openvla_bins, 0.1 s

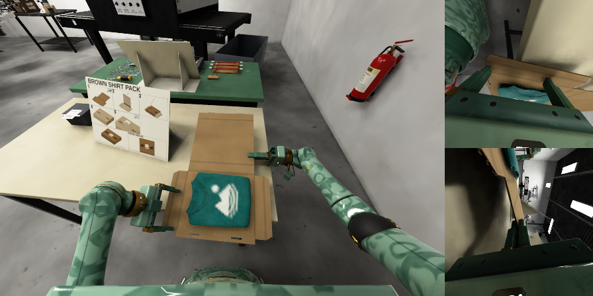R 116 32 607, -99 -4 10, -7 -44 -90, 2. L -173 211 515, 55 40 73, 8 -90 43, 109. Base. Head 0 49. Camera 1345, 0 -66 -75

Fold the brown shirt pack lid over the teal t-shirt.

128 128 128 128 128 128 0 128 128 128 128 128 128 253 128 128 128 128 128
